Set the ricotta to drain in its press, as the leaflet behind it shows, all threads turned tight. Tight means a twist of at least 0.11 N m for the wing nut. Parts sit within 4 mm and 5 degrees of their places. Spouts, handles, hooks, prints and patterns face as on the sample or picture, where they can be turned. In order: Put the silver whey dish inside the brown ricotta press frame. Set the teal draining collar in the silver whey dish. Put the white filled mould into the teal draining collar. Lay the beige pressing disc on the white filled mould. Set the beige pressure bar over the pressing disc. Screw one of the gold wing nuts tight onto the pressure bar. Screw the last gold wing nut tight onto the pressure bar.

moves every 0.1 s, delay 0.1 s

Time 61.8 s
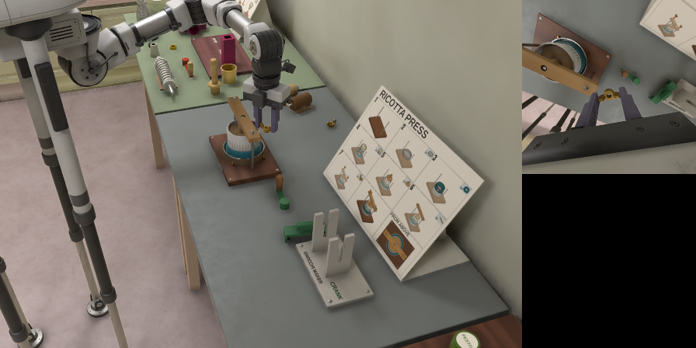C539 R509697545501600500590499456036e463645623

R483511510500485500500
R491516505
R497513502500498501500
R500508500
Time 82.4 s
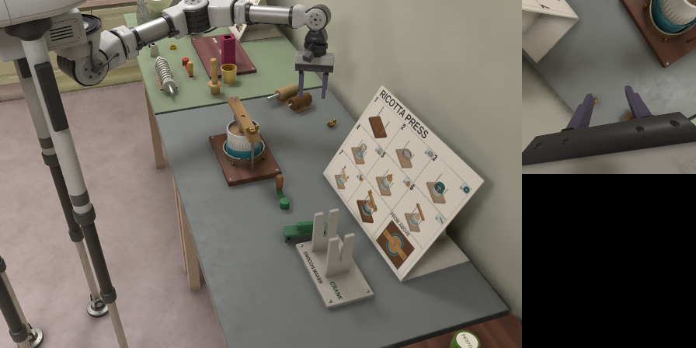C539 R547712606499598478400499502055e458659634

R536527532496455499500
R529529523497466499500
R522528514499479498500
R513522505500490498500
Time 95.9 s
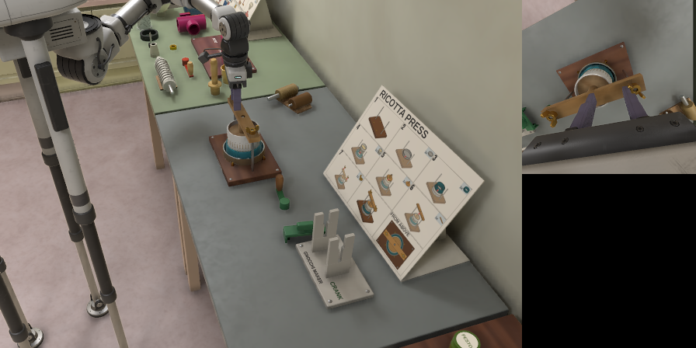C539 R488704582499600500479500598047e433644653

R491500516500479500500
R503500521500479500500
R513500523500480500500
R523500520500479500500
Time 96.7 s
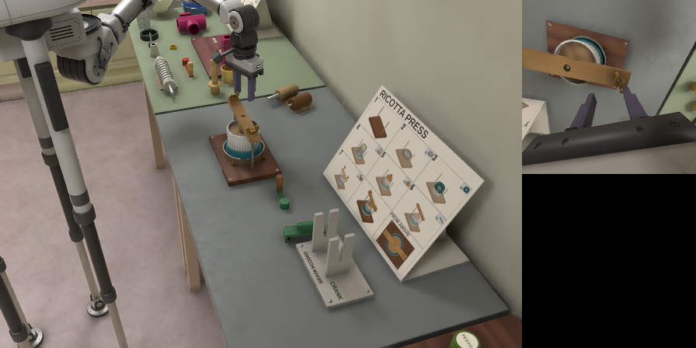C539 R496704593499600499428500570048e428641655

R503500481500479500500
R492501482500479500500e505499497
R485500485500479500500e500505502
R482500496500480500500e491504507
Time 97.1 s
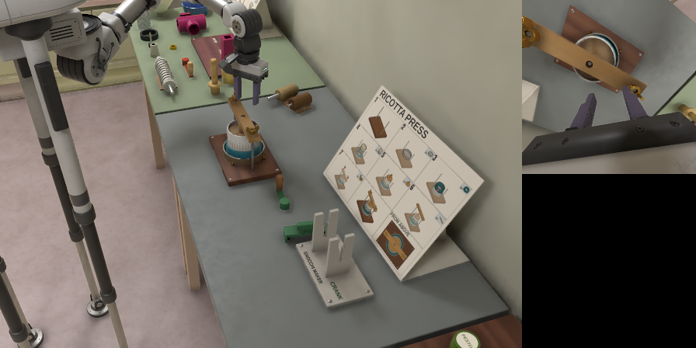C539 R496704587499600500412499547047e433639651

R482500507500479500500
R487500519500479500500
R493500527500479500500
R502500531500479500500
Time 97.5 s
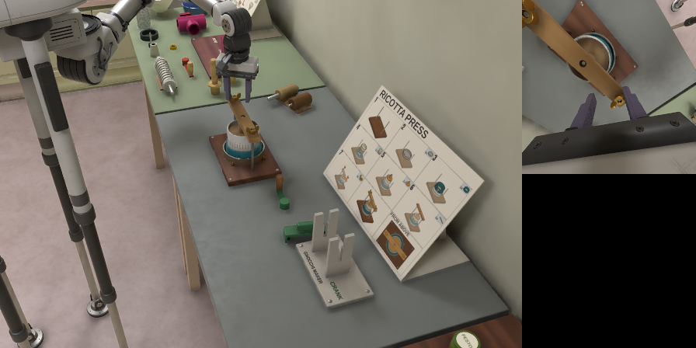C539 R490704590500600500402500519047e428639654

R510500529500479500500
R516500519500480501500
R519500509500480501500e510504497
R518500496501479500500e517511496
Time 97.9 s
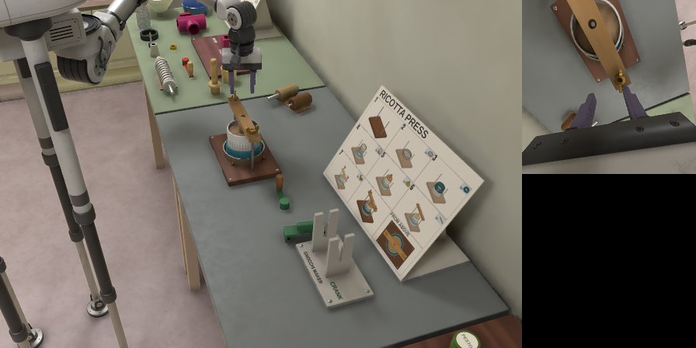C539 R494704600499600499400499490048e423638656

R514501487501479499500e519509494
R506500481500479500500
R498500480500480500500
R489500486500480500500
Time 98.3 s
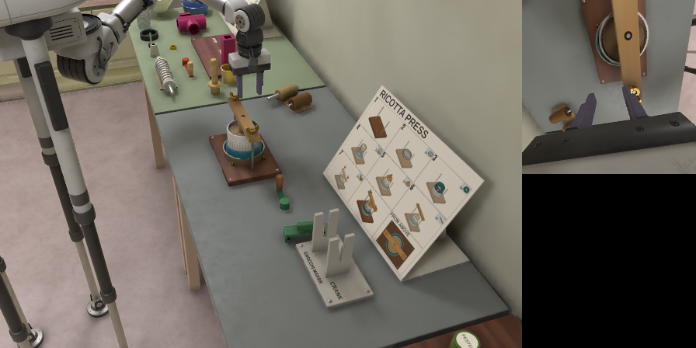C539 R498704595499600499408499462047e429641654

R481500494500479500500e490497504
R476500507500479500500e481509513
R475500515500479500485e475509515
R482500510500479500500
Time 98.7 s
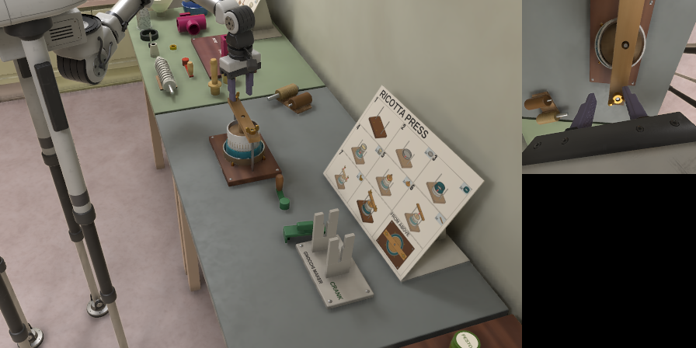C539 R491704594500600500422500437047e426640655

R490500497500480501500
R497500491500486501500
hold
hold
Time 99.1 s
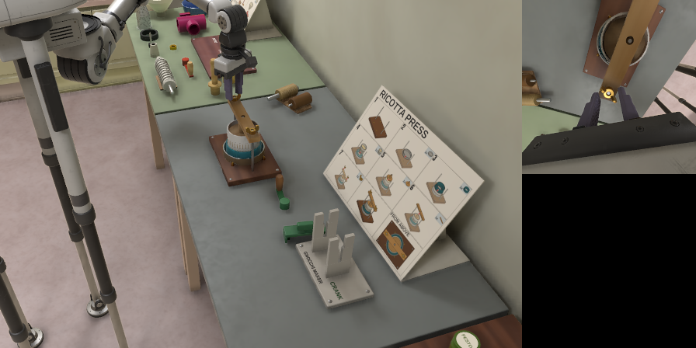C539 R487704594499600499439499421032e422639657

R500500500
hold
hold
hold
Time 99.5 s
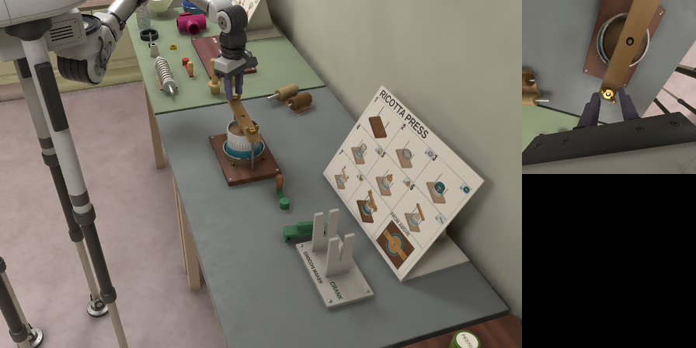C539 R487704594499600499439499421032e422639657

R500501500500508500500
R501501500500518499500
R501501500500532499500
R500501501500542500500
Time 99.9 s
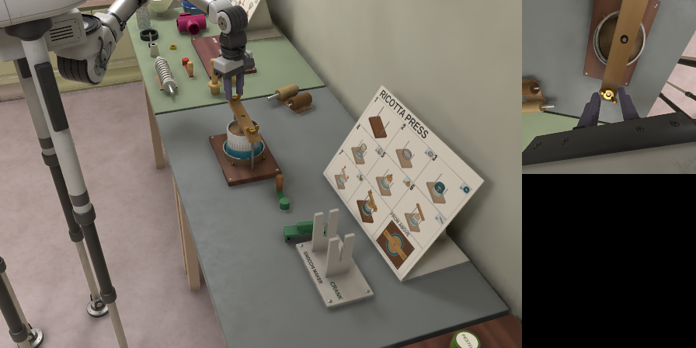C539 R488704594500600499427499431032e423640657

R500500500500548500500
R500500500500549500500
R500500500499550500500
R500500500499549500500
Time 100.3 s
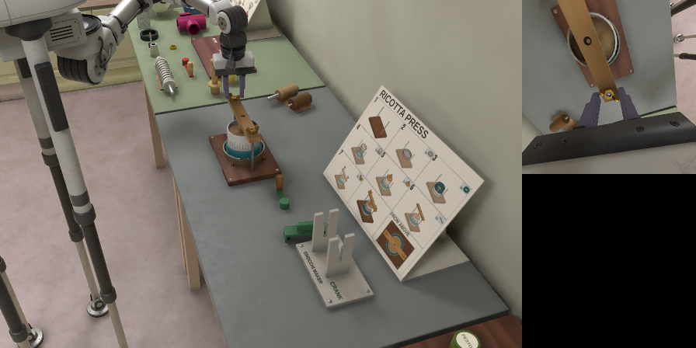C539 R487705594499600500401499490032e424646658

R500500500500549499500
R500500499500548499500
R500500499500539500500
R500500499500526500500
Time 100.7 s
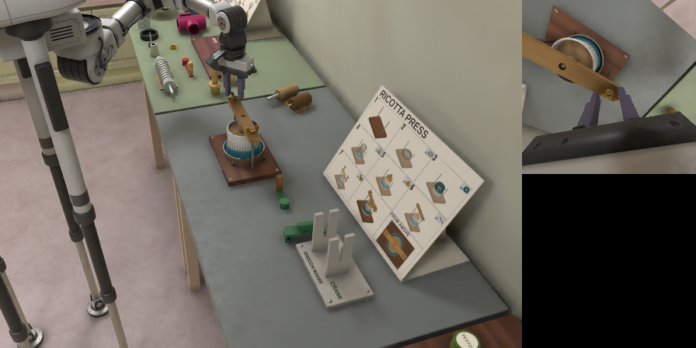C539 R488705594500600500416500554033e425651659

R500500499500514500500
hold
hold
hold
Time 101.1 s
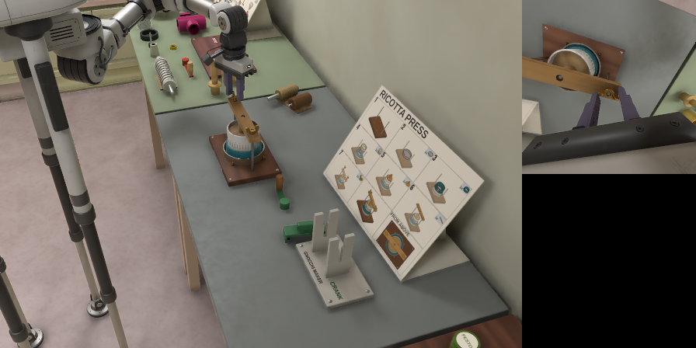C539 R488705594500600500426500567033e425653659

R499500499500492500522
R499499499500485500500
R499494499499487500500
R500488500
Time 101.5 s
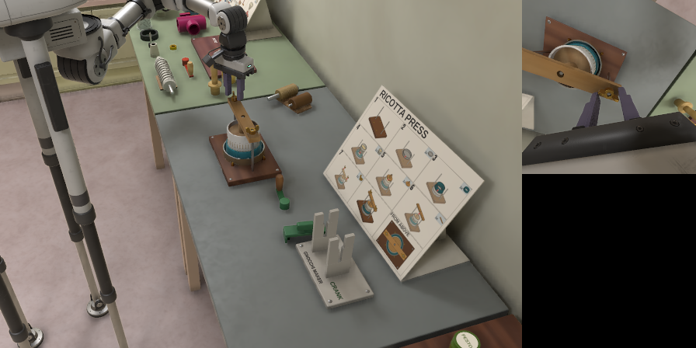C539 R487704594500600500418500558041e425652659

R501480501500498496500
R502474501502499492500
R503470501503499486500
R505469501503500482500
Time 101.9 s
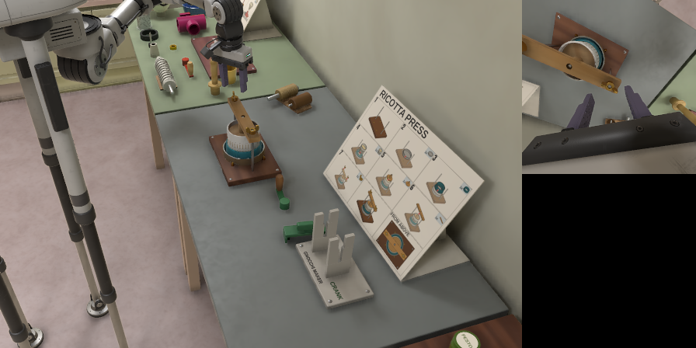C539 R488696594507600501417506555055e423648659

R505469501503500481500
R505470501503500482500
R504476501503501486500
R502484501502501491500
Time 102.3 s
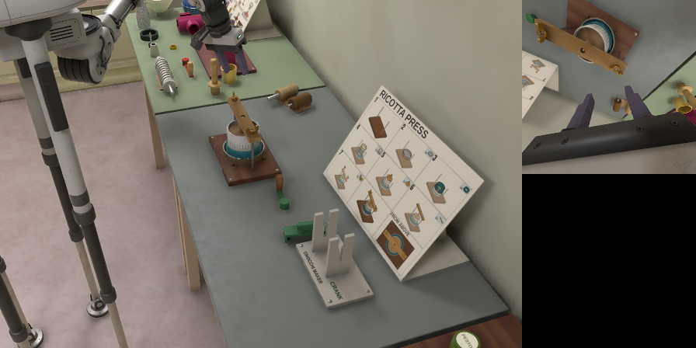C539 R490683594532595505421524556055e416643661

R501492501
R501497500
hold
hold
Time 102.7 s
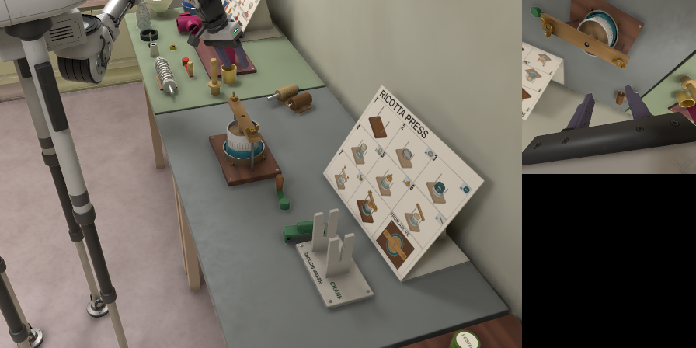C539 R490680595537593506422527557055e413642661

hold
hold
hold
hold
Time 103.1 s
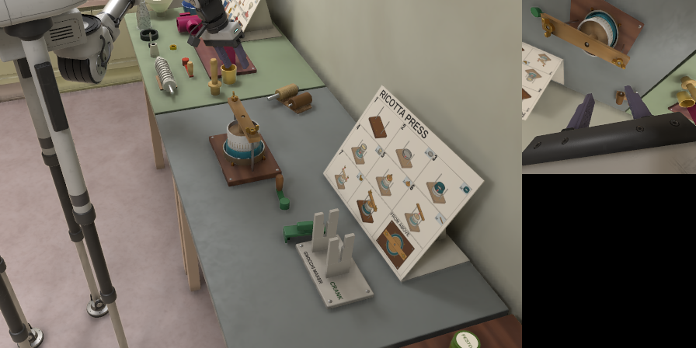C539 R490680595537593506422527557055e413642661

hold
hold
hold
hold
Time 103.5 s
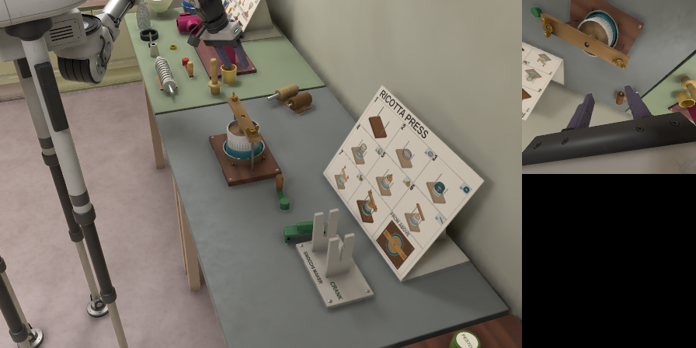C539 R490680595537593506422527557055e413642661

done
